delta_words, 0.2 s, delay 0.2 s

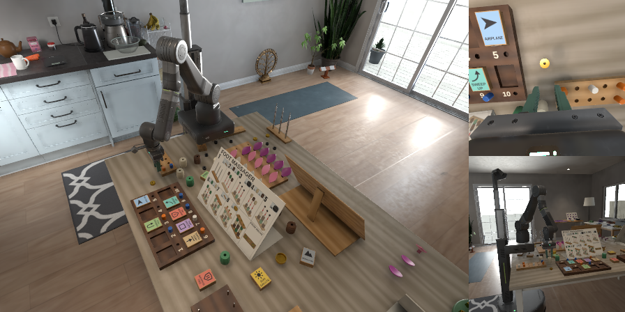R -367 939 998, 0 100 -1, -55 1 84, 31. Base. Camera 1042, 2 65 76, 100 -3 0

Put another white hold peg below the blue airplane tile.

R left 32 down 10 away 109 tipaway 0 B500500500
